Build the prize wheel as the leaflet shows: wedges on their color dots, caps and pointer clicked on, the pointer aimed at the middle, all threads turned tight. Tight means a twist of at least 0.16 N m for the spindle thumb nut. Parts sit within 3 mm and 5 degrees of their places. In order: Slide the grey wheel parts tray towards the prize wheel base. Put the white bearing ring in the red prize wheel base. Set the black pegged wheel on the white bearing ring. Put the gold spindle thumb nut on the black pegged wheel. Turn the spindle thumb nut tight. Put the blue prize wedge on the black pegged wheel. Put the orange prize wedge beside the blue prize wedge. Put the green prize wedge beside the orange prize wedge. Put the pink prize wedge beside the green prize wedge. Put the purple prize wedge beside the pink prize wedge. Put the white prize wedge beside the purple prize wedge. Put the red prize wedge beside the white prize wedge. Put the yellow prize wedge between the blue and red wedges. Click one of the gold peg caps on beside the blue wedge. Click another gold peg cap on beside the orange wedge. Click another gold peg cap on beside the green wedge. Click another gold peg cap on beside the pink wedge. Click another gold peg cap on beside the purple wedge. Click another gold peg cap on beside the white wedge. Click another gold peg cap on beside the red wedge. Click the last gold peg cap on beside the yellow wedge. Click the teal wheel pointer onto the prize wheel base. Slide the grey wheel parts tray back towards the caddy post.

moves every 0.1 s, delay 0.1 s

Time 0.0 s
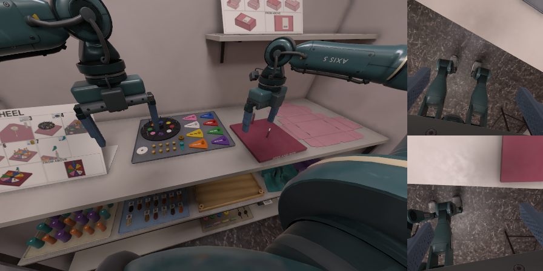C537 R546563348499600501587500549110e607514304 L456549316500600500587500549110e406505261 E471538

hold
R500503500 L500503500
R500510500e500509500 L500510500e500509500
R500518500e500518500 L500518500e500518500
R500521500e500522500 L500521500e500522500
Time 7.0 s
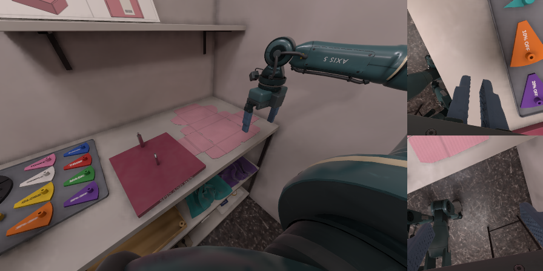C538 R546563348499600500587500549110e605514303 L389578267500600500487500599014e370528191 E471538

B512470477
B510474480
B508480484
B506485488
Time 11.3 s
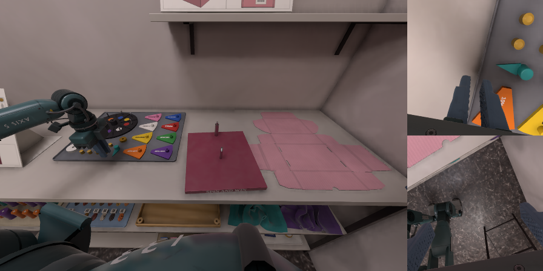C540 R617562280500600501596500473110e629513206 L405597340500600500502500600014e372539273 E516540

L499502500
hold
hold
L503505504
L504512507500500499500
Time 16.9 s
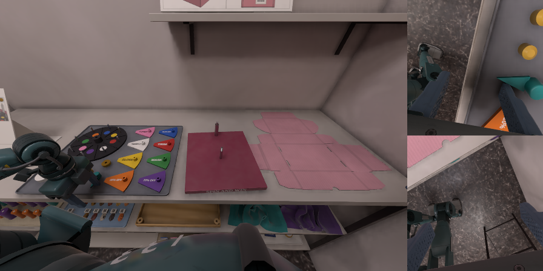C540 R617562280500600501596500473110e629513206 L405609306502600500501500600064e370547240 E516540

L491481502
L481480506
L468484510e501503497
L456489514e501503501
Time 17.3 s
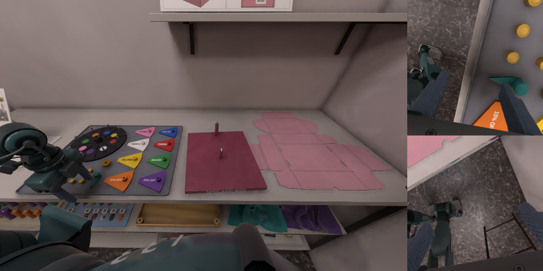C540 R617562280500600501596500473110e629513206 L400601307502600500501500600064e370547238 E516540

L448492517e500502505
L444493518500500501500e499499509
L443496518e498497512
L444498518e498496515
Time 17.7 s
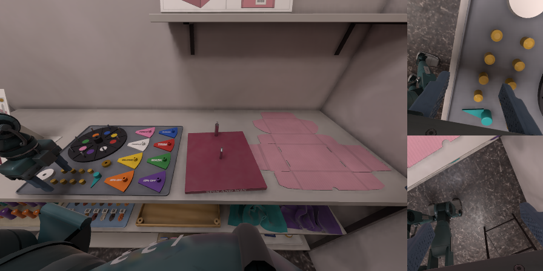C540 R617562280500600501596500473110e629513206 L378598314502600500501500600064e370548239 E516540

L448499517e498497516
L455500515
L463502512
L471502510
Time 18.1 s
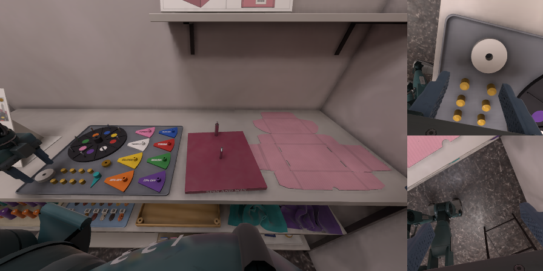C540 R617562280500600501596500473110e629513206 L358597321502600500501500600064e369546246 E516540

L480503507
L488503504
hold
L498500500
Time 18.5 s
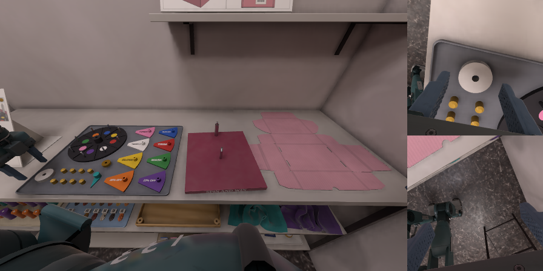C540 R617562280500600501596500473110e629513206 L350599323501600500501500600064e369544251 E516540

hold
L500500500
L502502501
L506507501
L508512501
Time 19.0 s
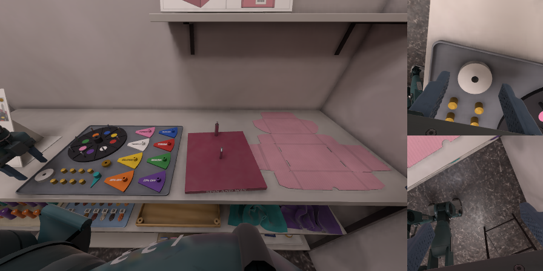C540 R617562280500600501596500473110e629513206 L350599323501600500501500600064e369544251 E516540

L505519501
L502521500e500503502
L500518500e500503502
L500511500e500502501
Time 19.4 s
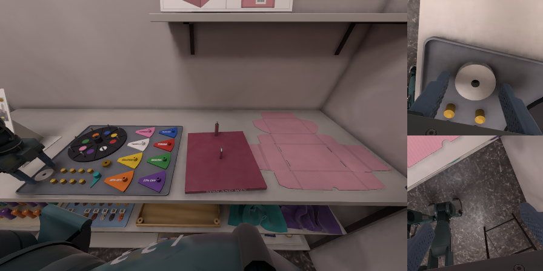C540 R617562280500600501596500473110e629513206 L352607323501600499501501600064e369544251 E516540

hold
L500501500
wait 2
L500500500500500500460
L500500500500500500460
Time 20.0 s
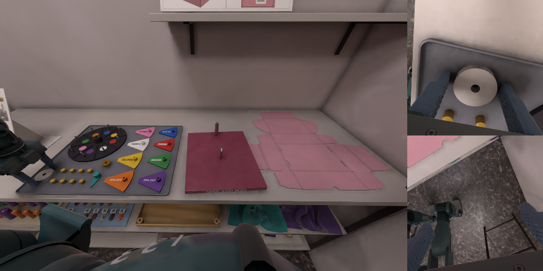C540 R617562280500600501596500473110e629513206 L352609323501600500501500600064e369545251 E516540

L500500500500500500460
L500500500500500500460
L500500500500500500490
L500500500500500500490
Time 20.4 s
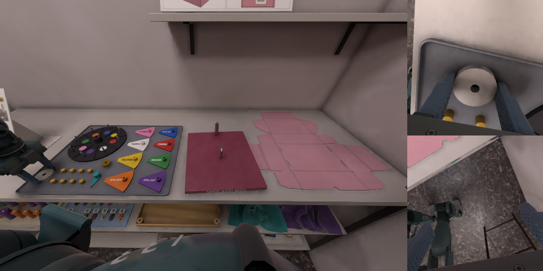C540 R617562280500600501596500473110e629513206 L352609323501600500501500600051e369545251 E516540

L500497500500500500490
L500491500
L503484500
L510477501
L521474502500501500500
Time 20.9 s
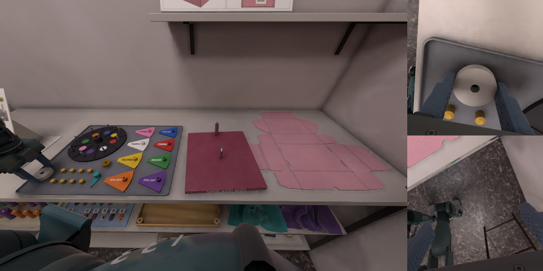C540 R617562280500600501596500473110e629513206 L353605323501600500501500600051e369545251 E516540

L537475504499503500500e500500501
L550478505499504500500e500501503
L560481506500505500500e500499507
L565484507500505500500e500497512
